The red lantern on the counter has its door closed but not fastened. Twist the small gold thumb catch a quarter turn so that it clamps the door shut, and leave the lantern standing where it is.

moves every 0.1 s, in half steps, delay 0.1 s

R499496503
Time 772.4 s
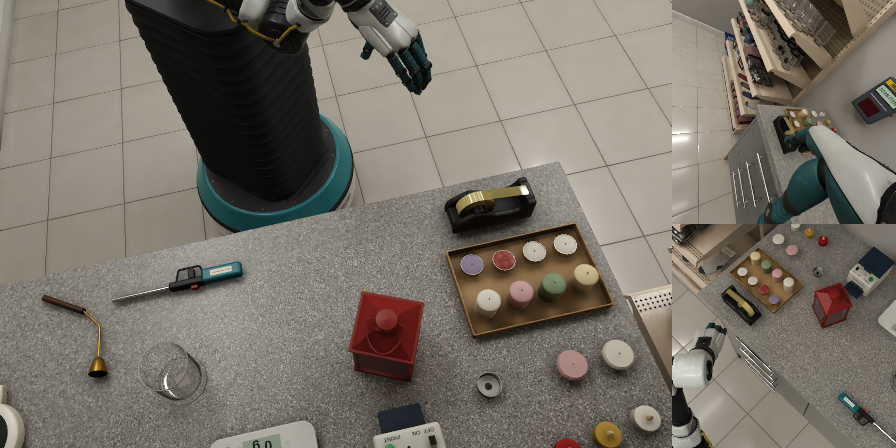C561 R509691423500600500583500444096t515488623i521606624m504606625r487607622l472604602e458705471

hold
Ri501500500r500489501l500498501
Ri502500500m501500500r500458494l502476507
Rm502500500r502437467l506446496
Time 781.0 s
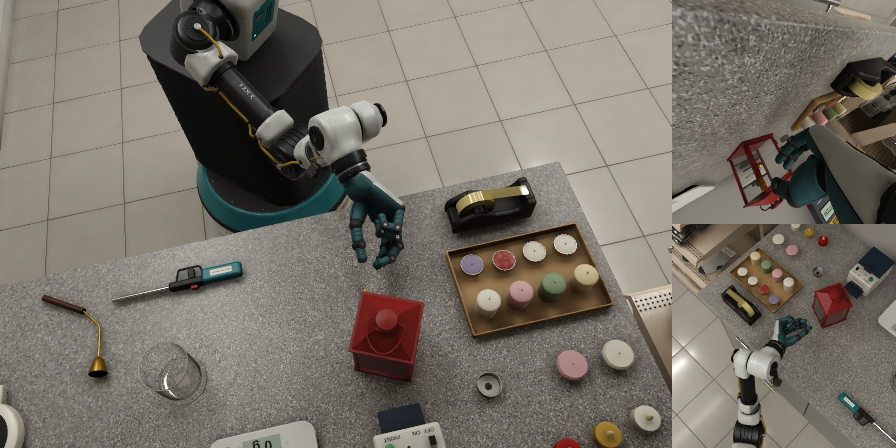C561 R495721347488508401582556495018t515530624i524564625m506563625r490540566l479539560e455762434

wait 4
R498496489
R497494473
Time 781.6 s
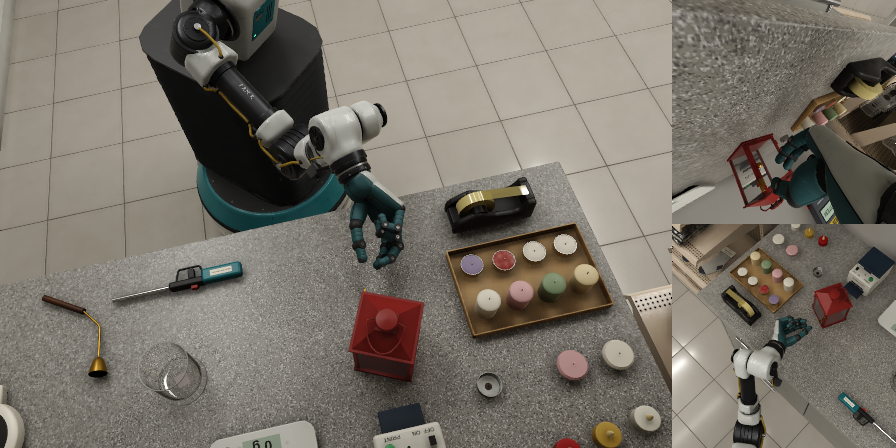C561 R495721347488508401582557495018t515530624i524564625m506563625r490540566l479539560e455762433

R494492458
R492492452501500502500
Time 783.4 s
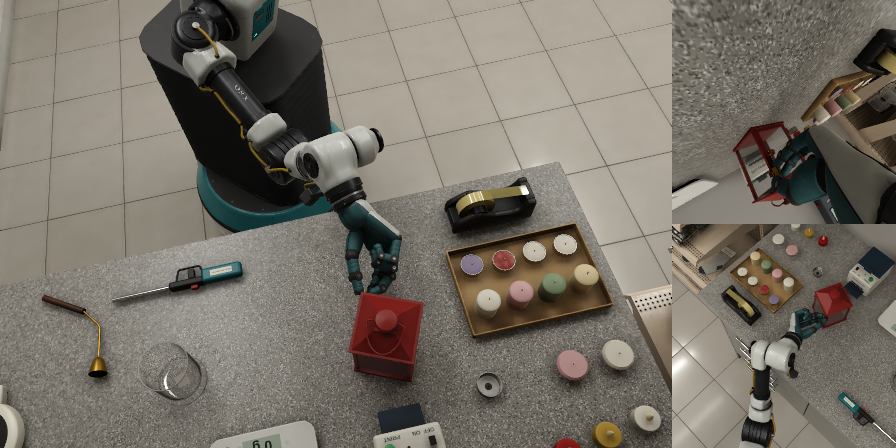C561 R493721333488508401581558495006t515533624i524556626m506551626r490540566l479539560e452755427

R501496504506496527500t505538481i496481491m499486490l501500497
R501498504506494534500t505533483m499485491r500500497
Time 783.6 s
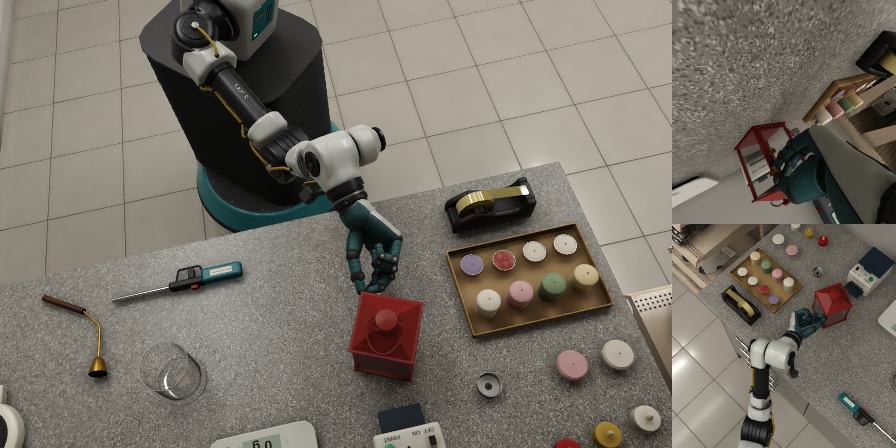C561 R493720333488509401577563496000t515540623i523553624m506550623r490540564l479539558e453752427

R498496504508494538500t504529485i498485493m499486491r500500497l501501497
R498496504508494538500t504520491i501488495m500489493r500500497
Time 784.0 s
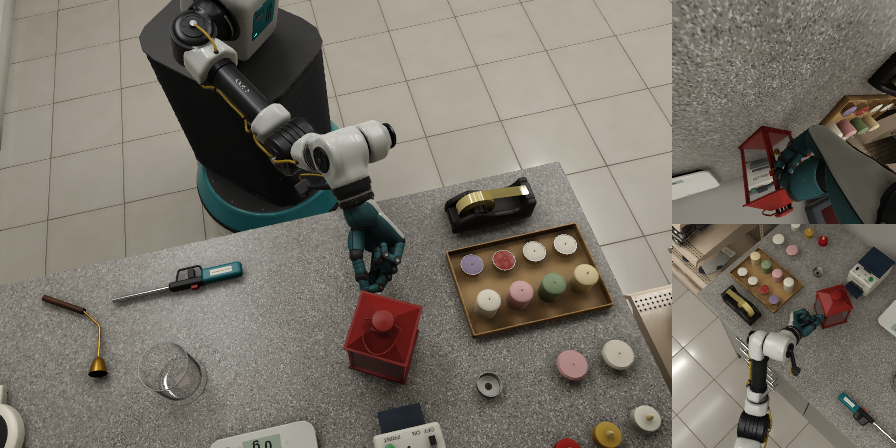C561 R493721333490512401555583504000t516542622i524553624m506547622r490540560l479540554e457744428

R499498503506496537500t500510497m500498500l500500498
R499498503506494537500t501512496r500501498l500501498
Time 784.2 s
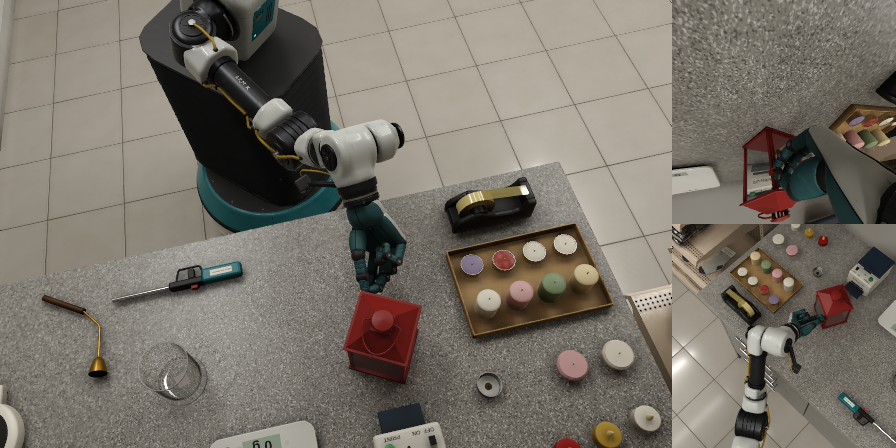C561 R493721333490513401544590507000t516541623i523553624m506548623r491540559l479540553e459741428

R499496503504494538500
R499498503504494538500i498491497m499497498r499501498l500501499
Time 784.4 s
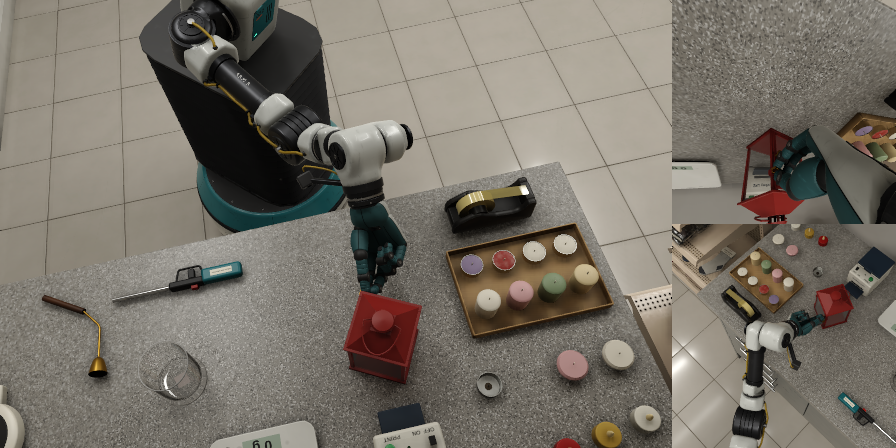C561 R493721333490513401531595510000t516541623i523554625m506547623r491541558l479541552e460737429

R499498503504496538500t500513495r499501499l500501499
R501498504506496537500m500497498
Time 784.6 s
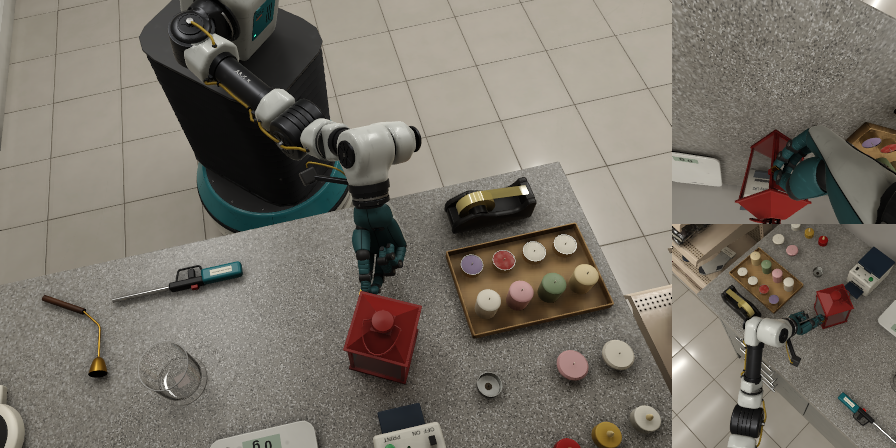C561 R493721333491513401521597511000t516541623i523554625m506547623r490541557l479541551e461734430

R501498504504496538500r500502499
R498498504503496537500
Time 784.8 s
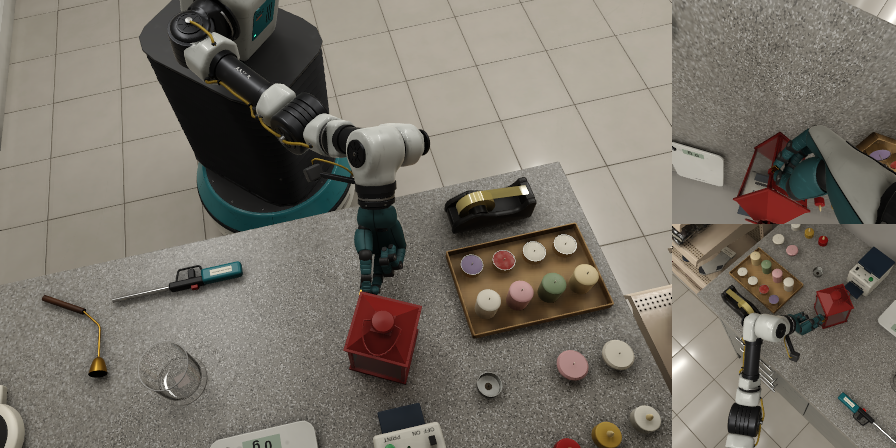C561 R493721333490514401504599513000t516541624i523554625m506547622r490542556l478542551e463730431

R498498504503498534500t499515494i498488495m499496498
R498496504502500528500t499519492i498486494m499494497
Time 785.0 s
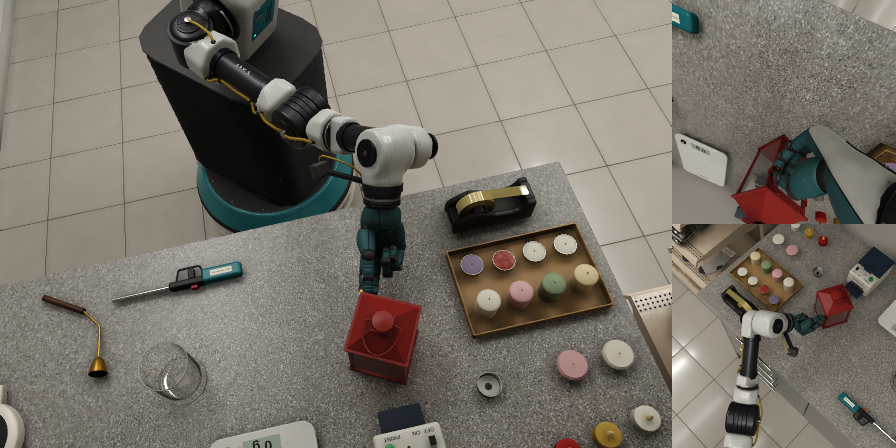C561 R493721333490514401495599514000t517540624i523555625m506547622r490543556l478542551e463726431

R499496506501500516500t500523489i497485493m499493496
R498496504500500507500t500526487i496483492m499492495
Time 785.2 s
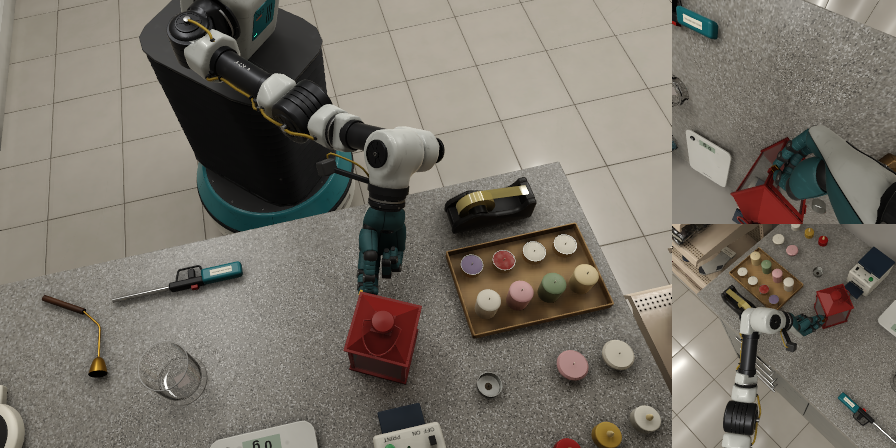C561 R493722333488513402486598515000t517540624i525554625m506545622r490543556l478542551e464724432

R498496504t501530485i495482492m499492495
Rt501532482i493480490m499493495
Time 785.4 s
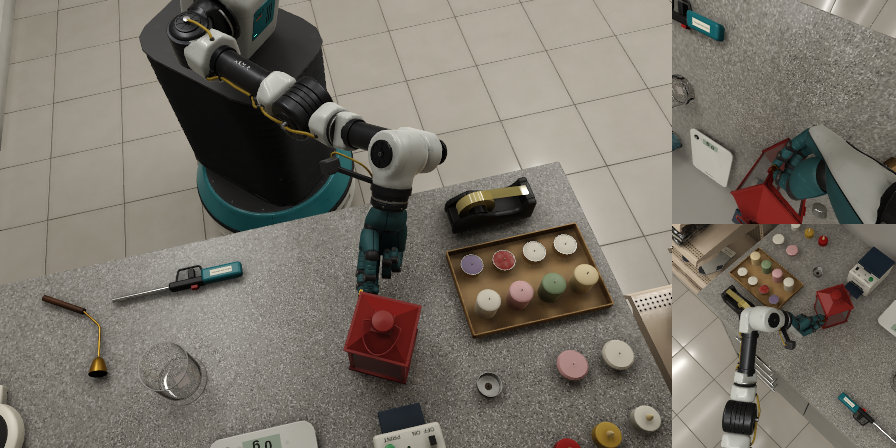C561 R493722333488514402484598515000t517542623i528554625m505541619r490543556l478542551e464723432

Rt503524486i493488494m499495497
Rt504524486i495486494
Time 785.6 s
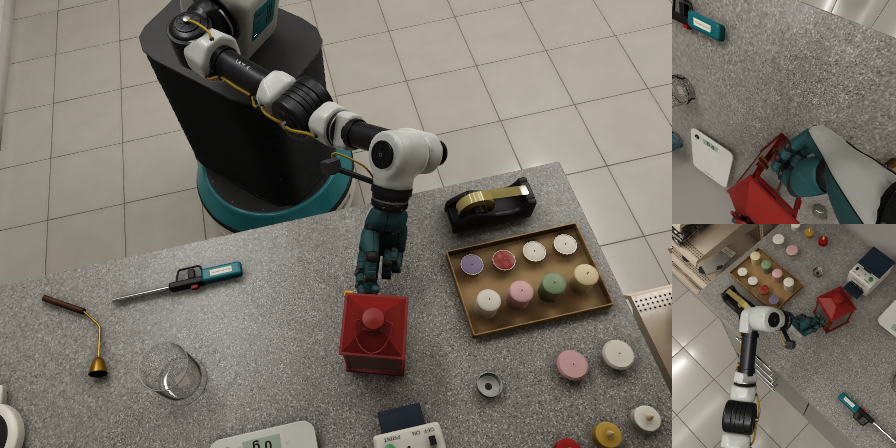C561 R493722333488514402484598515000t515550620i522551624m505540618r490543556l478542551e464723432

Rt504518491i498488495m500500501r500500501l500500501
R498494504t502503499i503493497m501510505r500499504l501498503
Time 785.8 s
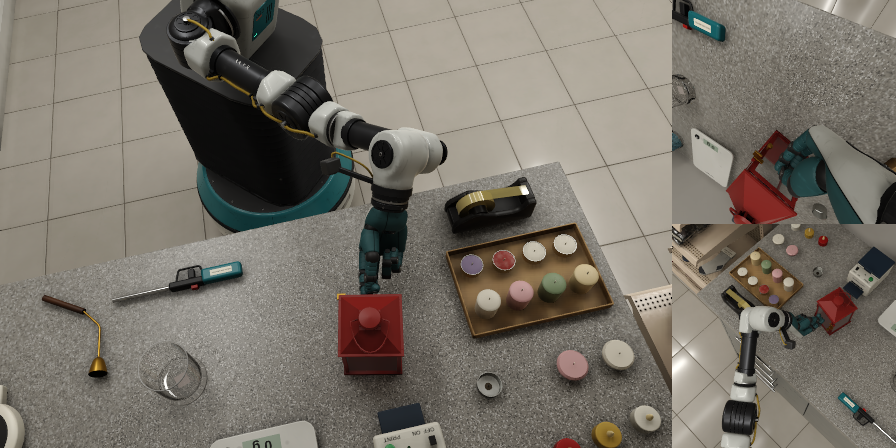C561 R493722333488513402484598515000t514549620i519554626m505539618r490543556l478542551e464723432

Rt501489503i503501499m501517507r500499506l501498505
Rt500485504i501505500m501517507r500498508l501498507
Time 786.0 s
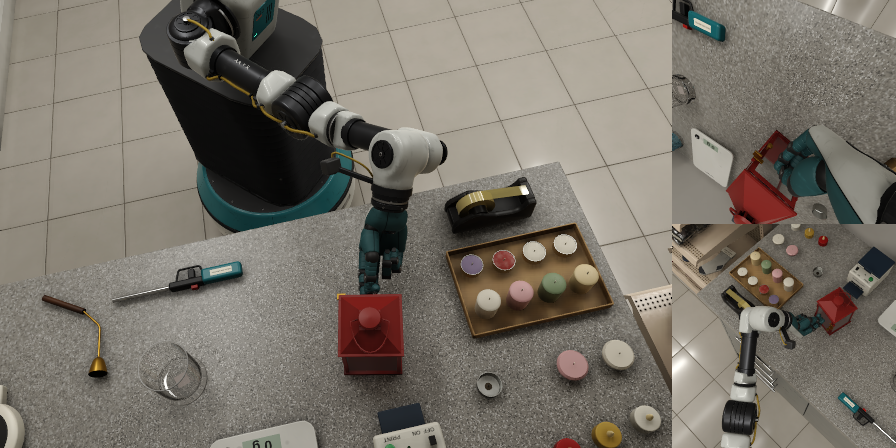C561 R494721333488513402484598515000t516550620i523555625m505542618r490542560l479540554e464722432

R496496505m501516507
Rr500499503l500500503
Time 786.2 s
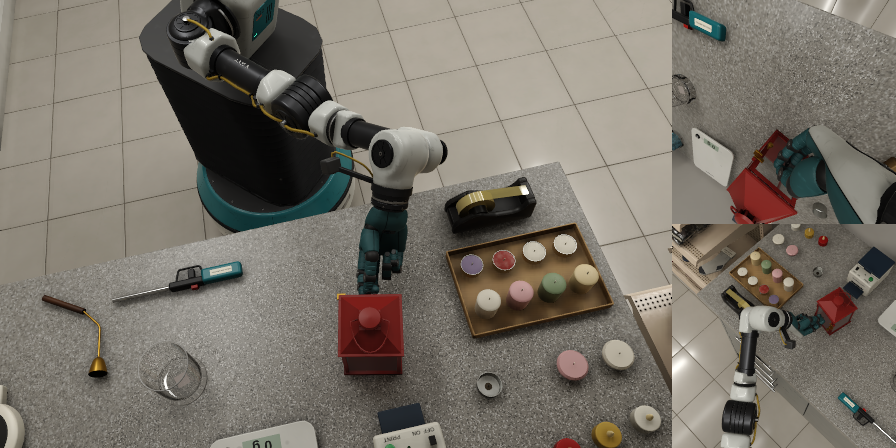C561 R493721333488513402484598515000t516541623i523557625m506553623r490541564l479539558e464722432

Rr500500501
Rr500500501
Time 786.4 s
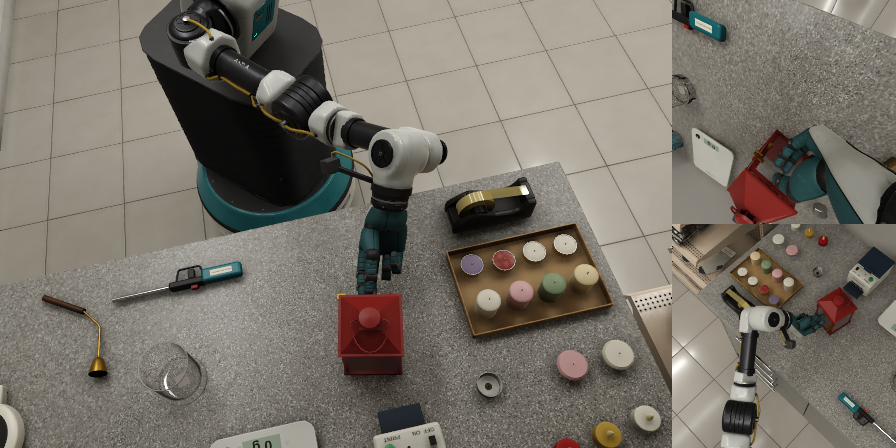C561 R493721333488514402484598515008t515535624i524558625m506558625r490540566l479539559e464722432

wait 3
R497496507
hold
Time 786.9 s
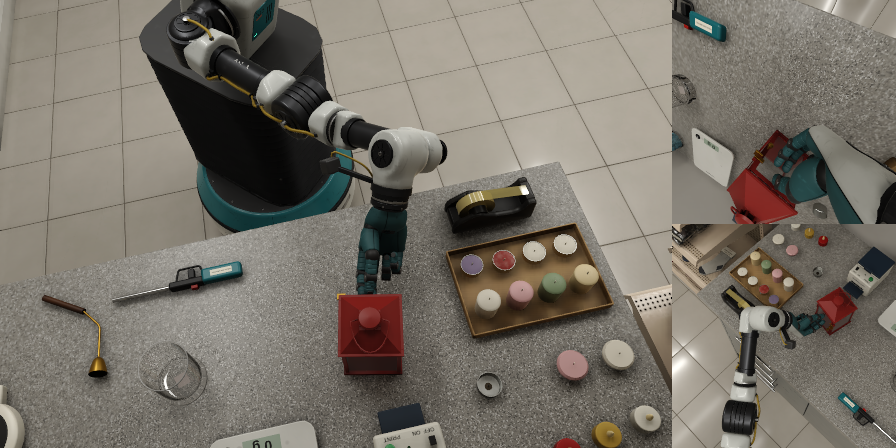C561 R493721333488513402484598515008t515535624i524558625m506558625r490540566l479539559e464723432

hold
hold
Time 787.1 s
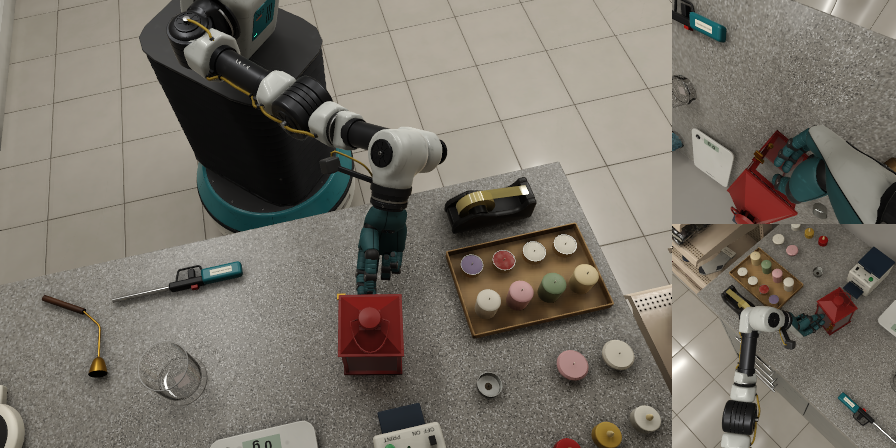C561 R493721333488514402484598515008t515535624i524558625m506558625r490540566l479539559e464723432

R499494513t500491500i500509500m500509500
R501492523t500487500i500513500m500514500
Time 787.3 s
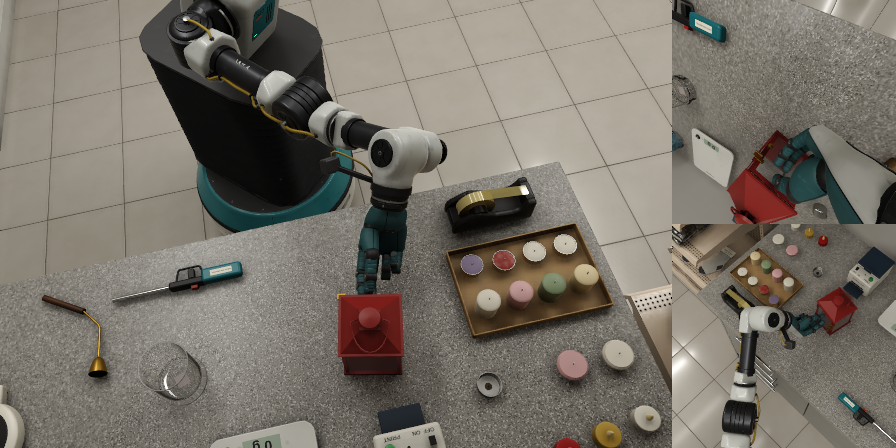C561 R493721334488513402484598515012t515533625i524560625m506560625r490540566l479539559e464724432

R507492539
R510488551t500494500i500506500
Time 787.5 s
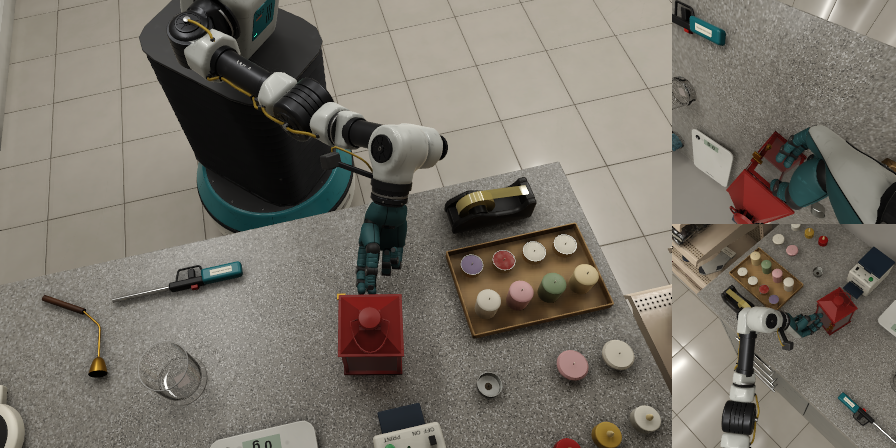C561 R494720338488514402484598515033t515523624i524571626m506571625r490540566l479539559e465727433

R512480562
R510472565
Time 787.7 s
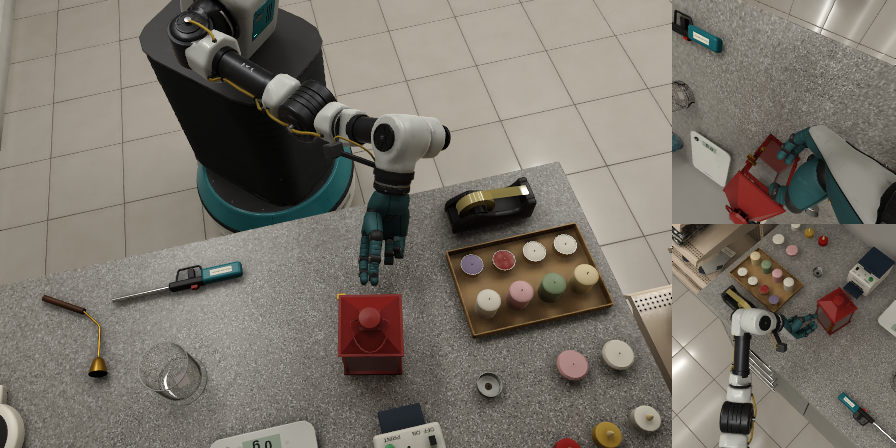C561 R496718344488513402484598515035t515522624i524572626m506572625r490540566l479539559e467730435

R512470562
R510470554
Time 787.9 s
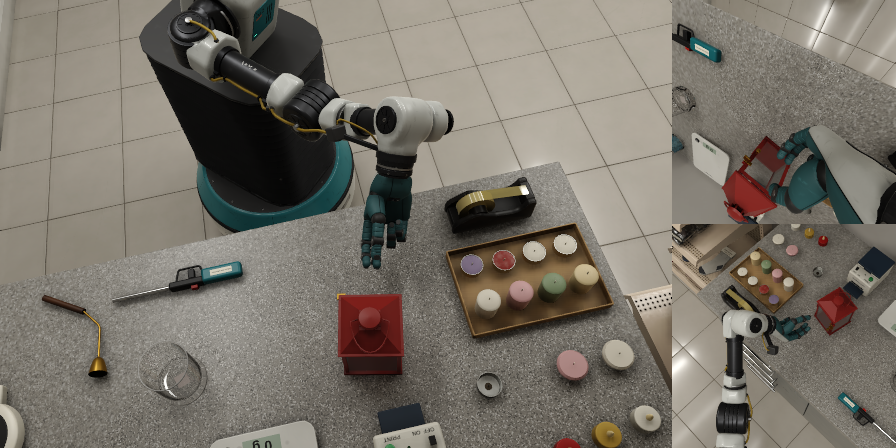C561 R497716350488513402484598515035t515522625i524572626m506572625r490540566l479539559e469731438

R507474539
R504478524
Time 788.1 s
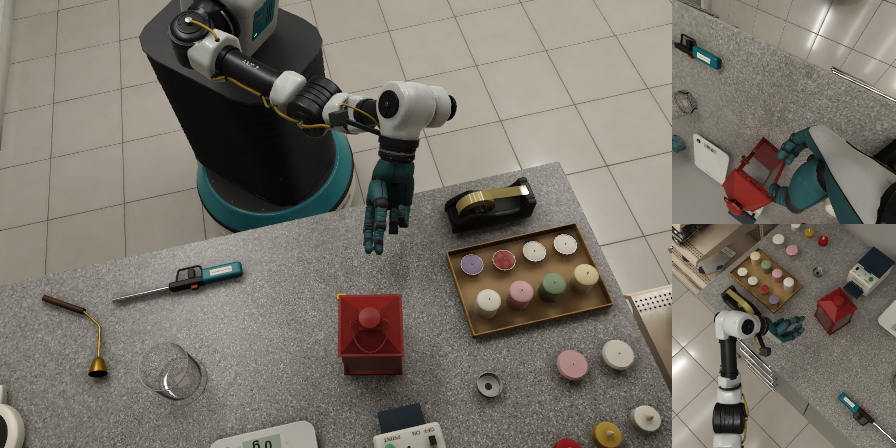C561 R498714353488513402484598515035t515522625i524572626m506572625r490540566l479539559e470731440

R501486512
hold
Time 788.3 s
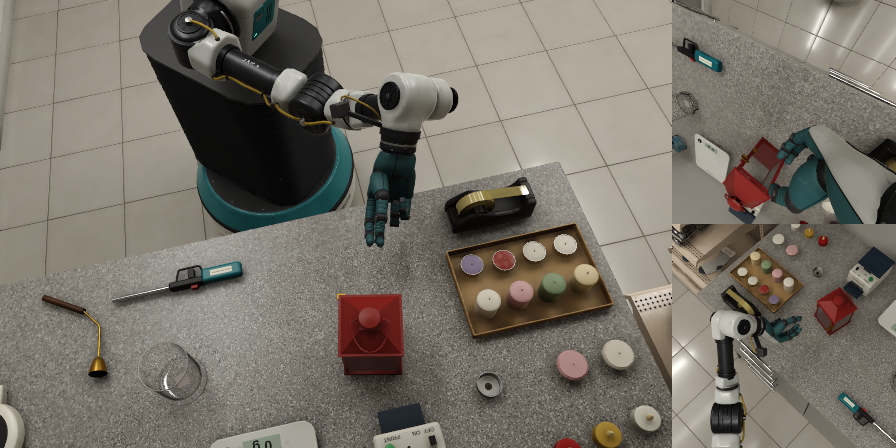C561 R498713354488513402484598515035t515522625i524572626m506572625r490540566l479539559e470730440

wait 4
R499496503
hold
hold
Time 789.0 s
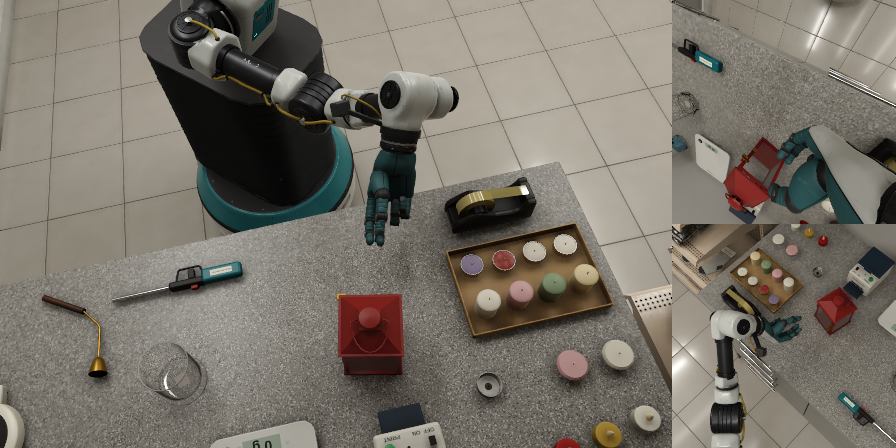C561 R498713354488513402484598515035t515522625i524572626m506572625r490540566l479539559e470730440

R488502496501498497500t500506500i500494500m500494500
R475508488499496496500i500489500m500489500
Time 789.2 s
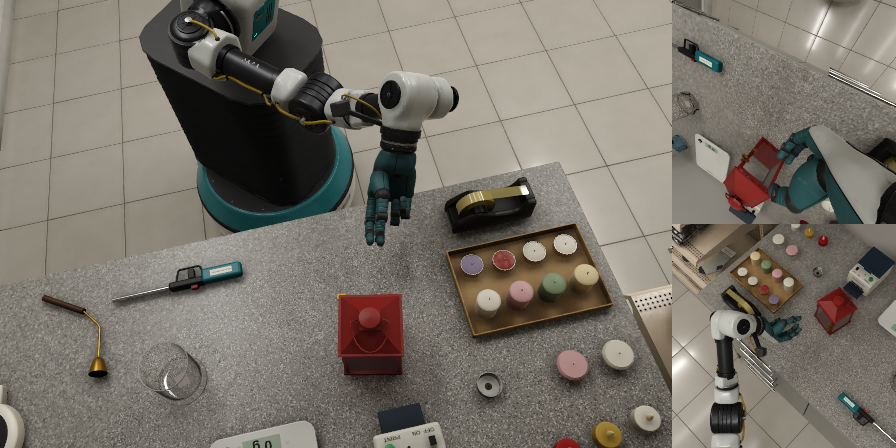C561 R497713353489514402485598515029t515525625i524569626m506569625r490540566l479539559e470731440

R464516479498496494500t500506500i500494500m500493500
R459520472500494493500t500505500i500494500m500494500
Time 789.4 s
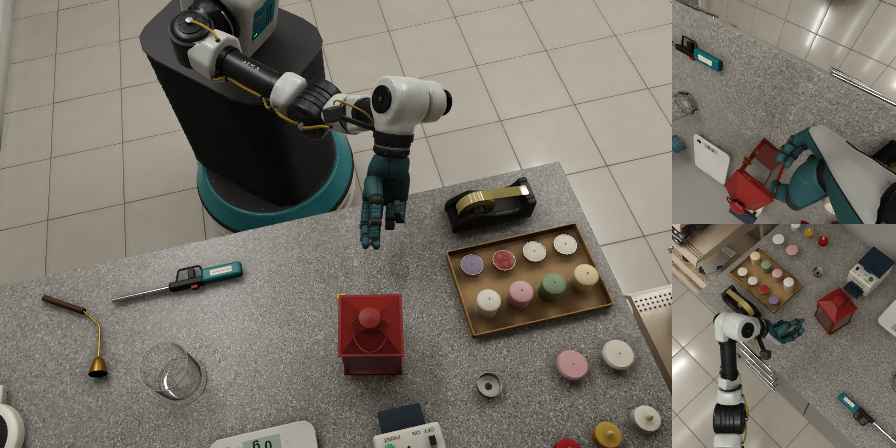C561 R493716351491514401487598515020t515528625i524564626m506563625r490540566l479539559e468735438

R456520467501492490500t500504500i500497500
R457518464501490490500t500502499i500498499m500498499
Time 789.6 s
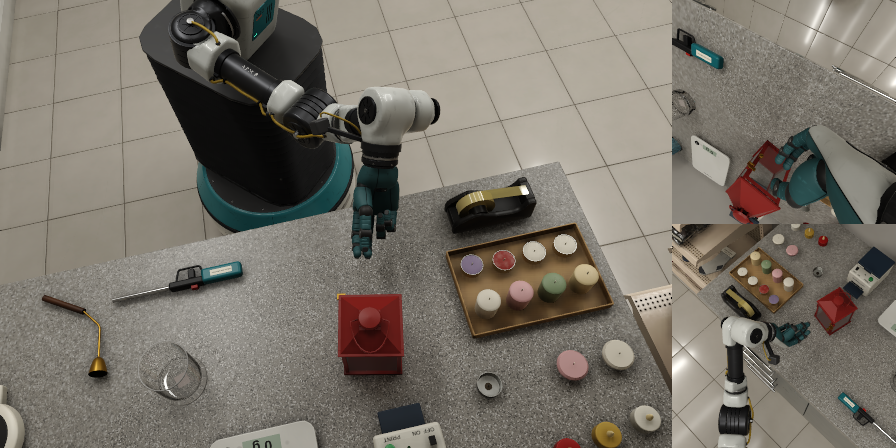C561 R489718347495514401490598515015t515531625i524561626m506561626r490540566l479539559e465739435

R460516459499490488500t500509497i499495498m500495498r500500498l500500499
R468512456499490488500t500502500i501500500m500501500r499500500l500500501
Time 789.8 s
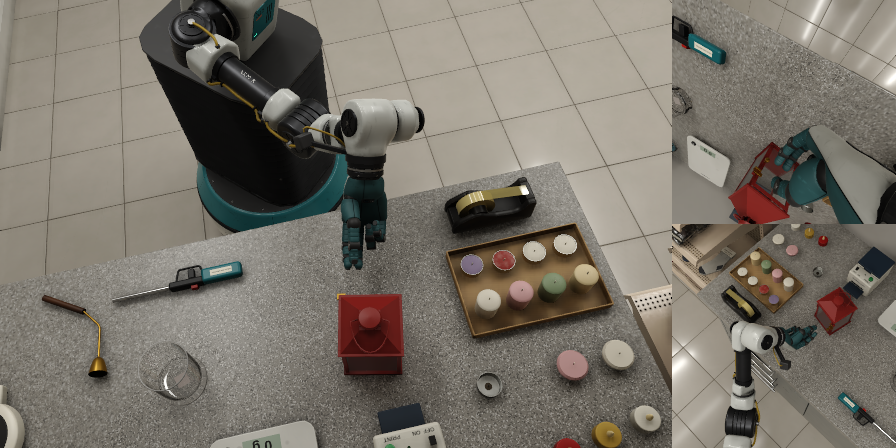C561 R485720342499514401494599514008t515535623i523559624m506559624r490540565l479539559e462742432

R478506460499490488500i500501501m500501501r500500501
R487502466499490491500r500500501l500500501
